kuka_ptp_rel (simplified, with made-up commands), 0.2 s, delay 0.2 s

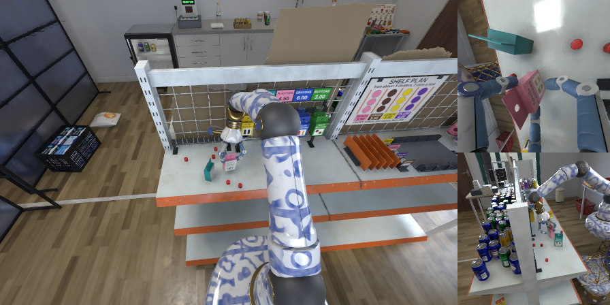R joints 1 46 10 73 5 79 45, 549 86 70, -31 18 -93, 70 -62 -35, 52, tips 0 -37 140, 25 15 140, -30 21 139. Torso joints 557. Base. Camera 20 142 681, 68 -8 -73, -11 -99 0

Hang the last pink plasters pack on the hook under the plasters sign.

PTP_REL {A1 3.13, A2 -4.89, A3 2.41, A4 4.48, A5 -3.67, A6 -2.11, A7 -14.93}
GRIP(36.9)
